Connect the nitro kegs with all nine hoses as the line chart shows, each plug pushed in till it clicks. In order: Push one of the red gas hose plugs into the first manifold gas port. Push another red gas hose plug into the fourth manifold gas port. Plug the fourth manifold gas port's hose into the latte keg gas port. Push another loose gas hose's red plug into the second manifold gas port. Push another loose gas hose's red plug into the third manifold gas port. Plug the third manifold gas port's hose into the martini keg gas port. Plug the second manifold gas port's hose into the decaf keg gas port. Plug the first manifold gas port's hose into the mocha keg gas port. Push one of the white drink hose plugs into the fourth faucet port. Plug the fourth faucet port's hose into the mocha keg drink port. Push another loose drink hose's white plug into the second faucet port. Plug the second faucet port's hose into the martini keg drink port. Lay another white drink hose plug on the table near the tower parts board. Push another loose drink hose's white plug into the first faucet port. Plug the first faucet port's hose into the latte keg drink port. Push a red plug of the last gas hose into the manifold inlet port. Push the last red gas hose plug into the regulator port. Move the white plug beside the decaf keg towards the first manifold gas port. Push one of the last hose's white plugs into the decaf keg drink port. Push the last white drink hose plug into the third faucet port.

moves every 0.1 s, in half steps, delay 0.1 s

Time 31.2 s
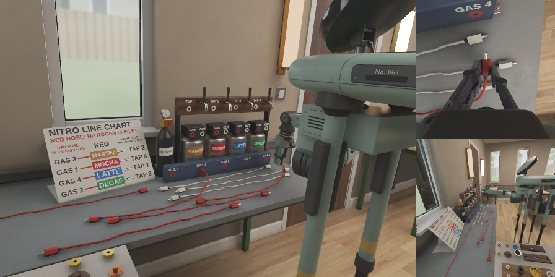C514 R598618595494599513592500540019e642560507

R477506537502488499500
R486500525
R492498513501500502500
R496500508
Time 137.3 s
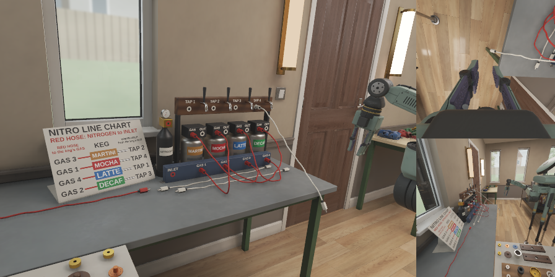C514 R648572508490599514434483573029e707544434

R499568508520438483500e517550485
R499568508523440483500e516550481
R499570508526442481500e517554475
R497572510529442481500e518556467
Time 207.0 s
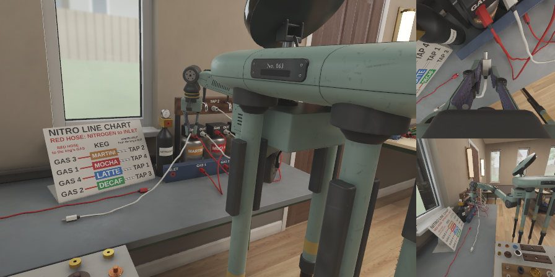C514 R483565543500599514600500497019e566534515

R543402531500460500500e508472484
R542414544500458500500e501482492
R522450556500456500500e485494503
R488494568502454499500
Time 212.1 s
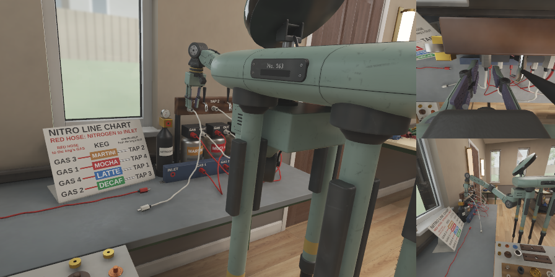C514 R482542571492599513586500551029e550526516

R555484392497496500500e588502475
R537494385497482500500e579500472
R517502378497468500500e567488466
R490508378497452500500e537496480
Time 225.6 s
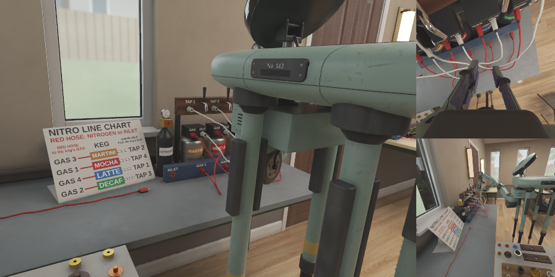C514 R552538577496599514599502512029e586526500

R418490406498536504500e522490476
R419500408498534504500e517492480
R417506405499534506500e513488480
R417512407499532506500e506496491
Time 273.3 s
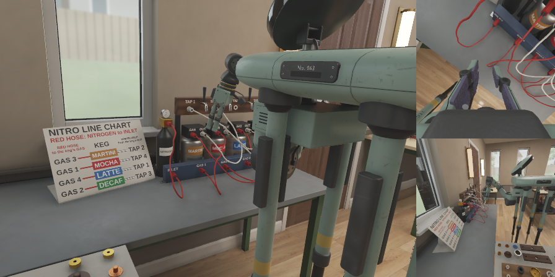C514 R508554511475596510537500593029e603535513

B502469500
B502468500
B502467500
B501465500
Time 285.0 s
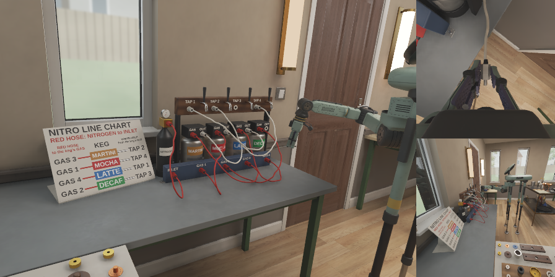C514 R628604638484598509547500588019e727556635

R526478384492536493500e486466498
R516478384494530495500e473468500
R508474382494526495500e458462501
R500474383494522495500e446458500
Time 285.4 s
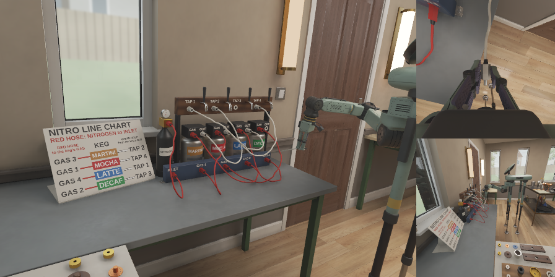C514 R634599614490599509568500573019e726549634

R496474384495518496500
R493474383495518496500
R493474383493518498500
R493474386493518498500e421452484
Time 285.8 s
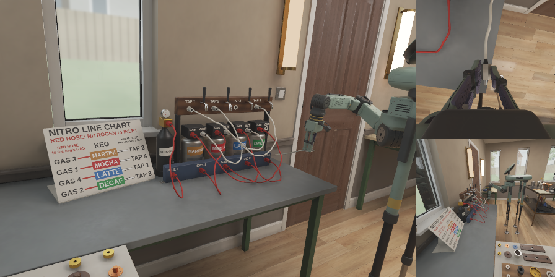C514 R634594589494600508579499562019e713540634

R494476398495516496500
R494480415496512498500
R495486436494508499500
R496490461496506501500e465500493
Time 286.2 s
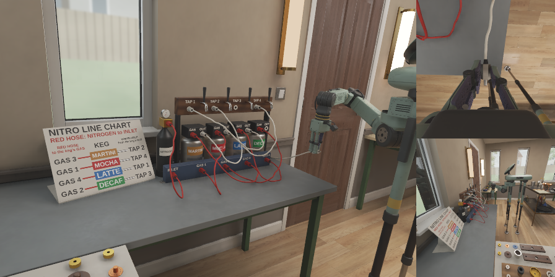C514 R634589568497600506585499552019e697531630

R496494478e474512499
R498498491e488510501
Re500500500
hold
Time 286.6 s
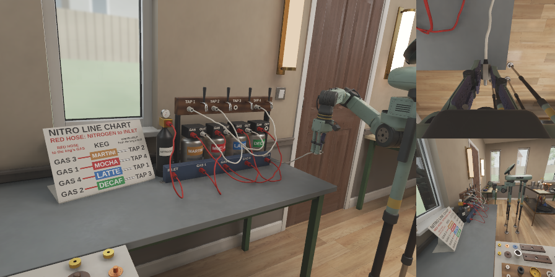C514 R633588562497600504587500550019e692531629

hold
hold
hold
hold
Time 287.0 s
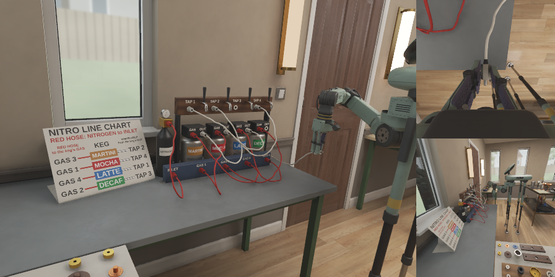C514 R633588562497600504587500550019e693531629

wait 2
B496500500
B488501500
B477502500
B467503500
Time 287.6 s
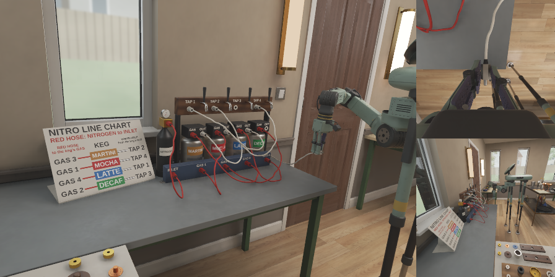C514 R634588560497600504587500550019e694531627

B457504500
B449505500
B441506501
R500498497 B437506501
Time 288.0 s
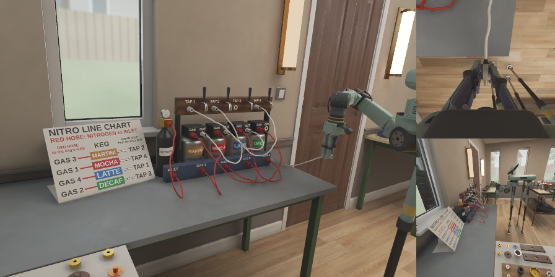C514 R641588544497600504587500550019e701531611

B435506500
B433506500
B433507500
B435506501
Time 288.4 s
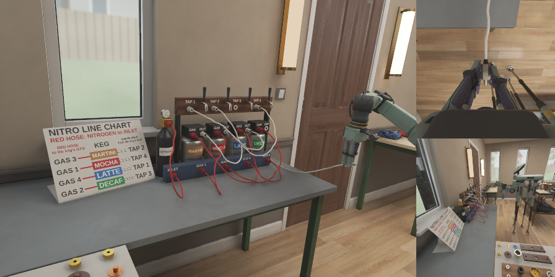C514 R653588519497600504587500550019e712531586

B441506501
B447505500
B455504500
B464503500
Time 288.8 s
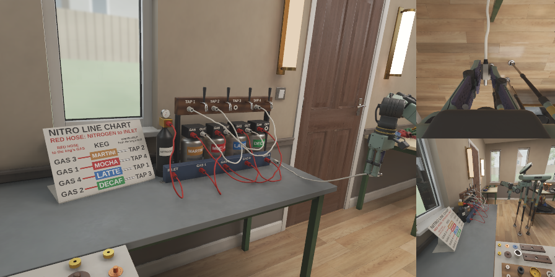C514 R664588494497600504587500550019e723531561

R500502503499500498500 B473503500
B483502500
hold
hold
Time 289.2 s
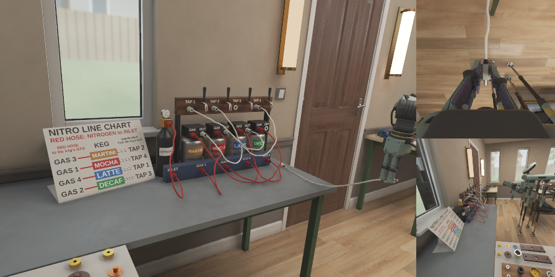C514 R669588482498600504587500550019e728531550

hold
hold
hold
hold
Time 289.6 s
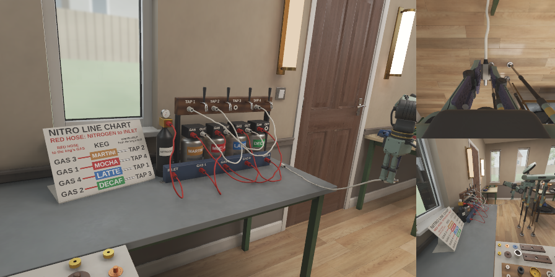C514 R669588483498600504587500550019e728531550

hold
B501502500
B503507500
B506513500
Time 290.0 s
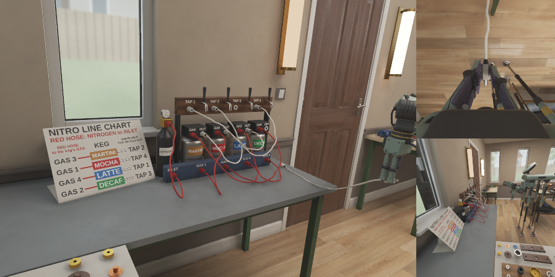C514 R669588483497600504587500550019e728531550

B508520500
B511526500
B513531500
B515536500
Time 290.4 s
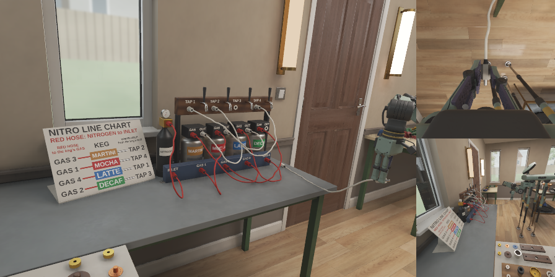C514 R659588482497600504587500550019e719531549

B516538499
B517541499
B517540500
B516540500
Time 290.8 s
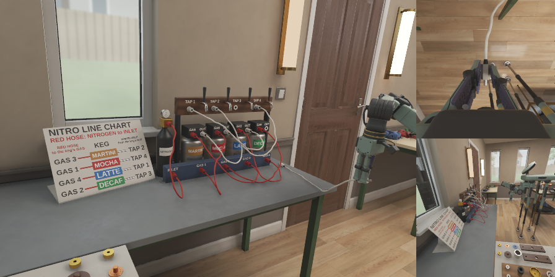C514 R640588479498600504587500550019e702531547

B516539500
B515535500
B513532500
B511527499
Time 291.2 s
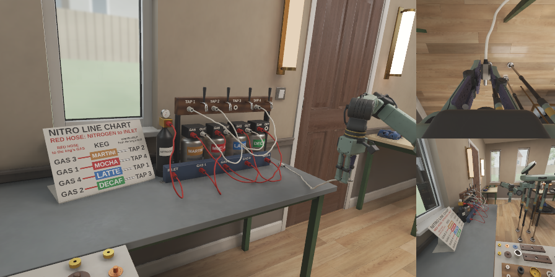C514 R623588477498600504587500550019e684531545

B509522499
B507515500
B503508500
B502504500
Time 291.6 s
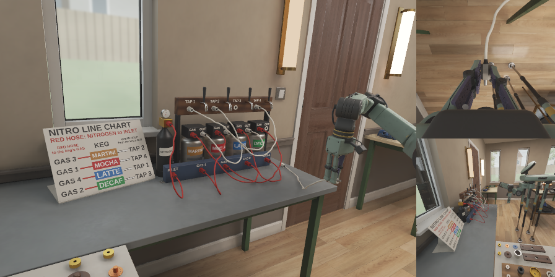C514 R614588476498600504587500550019e674531543

B506506500
B513512500
B521520500
B527526500
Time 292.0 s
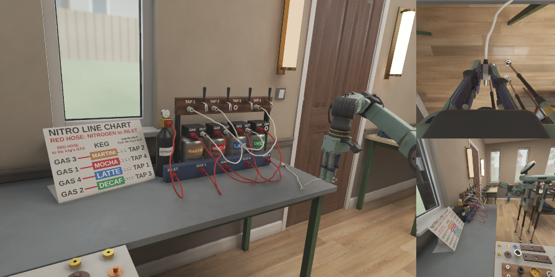C514 R609588477497600504587500550019e670531544

B532531500
B537536500
B540538501
B542540501
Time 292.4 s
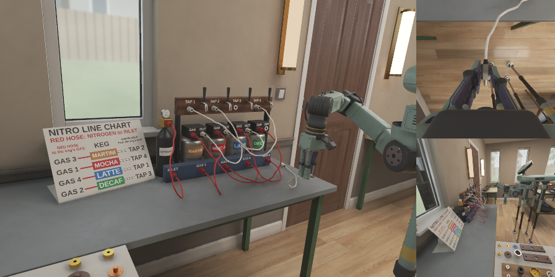C514 R590588483497600504587500550019e652531549

B541540500
B539539500
B537536500
B534533500
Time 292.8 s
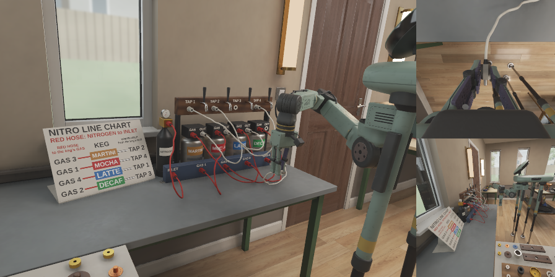C514 R566588489498600504587500550019e627531556

B529528500
B524522500
B516515500
B509508500
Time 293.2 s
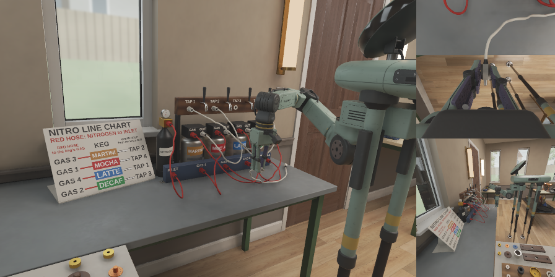C514 R550588494498600504587500550019e610531561

hold
hold
hold
hold
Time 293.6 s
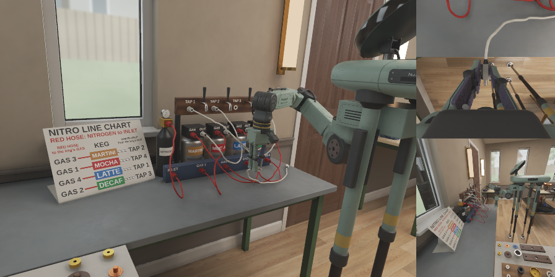C514 R548588495498600504587500550019e607531562

hold
R488512501504510502500
R473528500509522506500e464504492
R450550500518540507500e427512485
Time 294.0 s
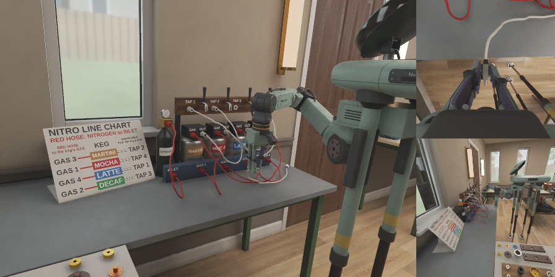C514 R547590495497600506589500545019e606530562

R432568503526556508500e393522472
R425580503530564507500e381516456
R430584502529562506500e388508446
R449578505522548503500e413514453
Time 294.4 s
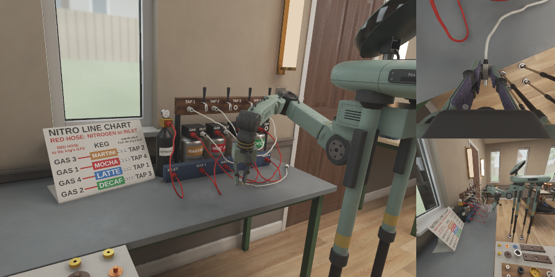C514 R533605495500597526600499506019e586534556

R466576508517536503500e438520466
R482568509511522502500
R493558508506512501500
R498544507503508500500
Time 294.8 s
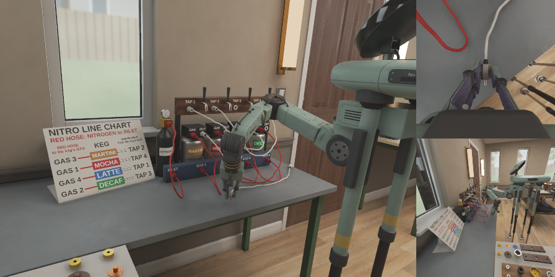C514 R526621497506593536598500482019e571538547

R499526506
R501514502
hold
R500500500
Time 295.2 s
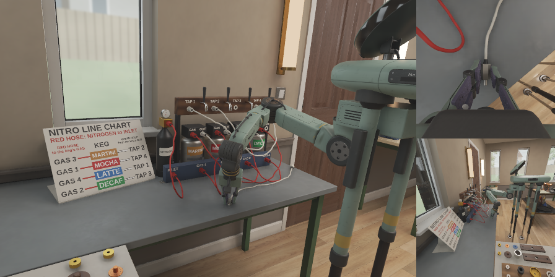C514 R526626497507593536598500480019e569542547

hold
R500498500502500499510
hold
R500500500
hold
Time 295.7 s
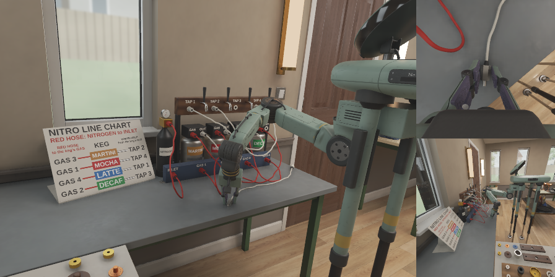C514 R526626497508593537598500480030e568542547

hold
hold
R500498500
R499486496
R500468490
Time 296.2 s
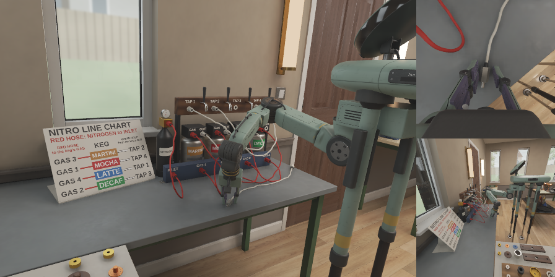C514 R526626497508593537598500480029e568542547

R512444489498502501500e514466499
R528428497e533456511
R558438524496504501500e567460533
R584460550493504500500e602472554
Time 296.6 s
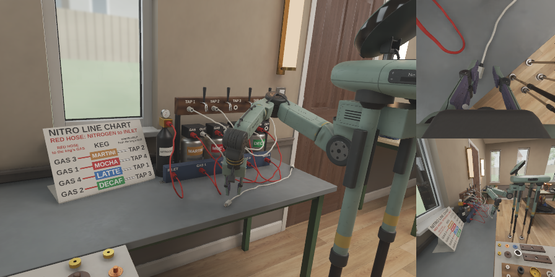C514 R530613496507593536598501479029e572536547

R599474564493504500500
R602478567494504499500
R600478568493506498500
R601478570492506496500
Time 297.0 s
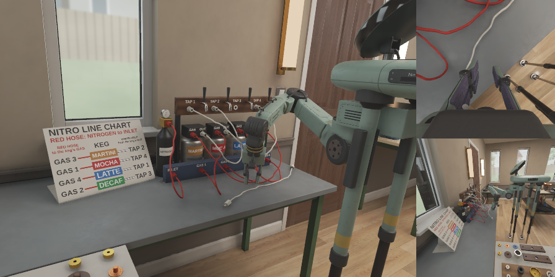C514 R551607510507595531597501476029e597531560

R602478567488506487500e654508520
R603478566485506479500
R602478567481506481500
R602480567479506488500e662528477
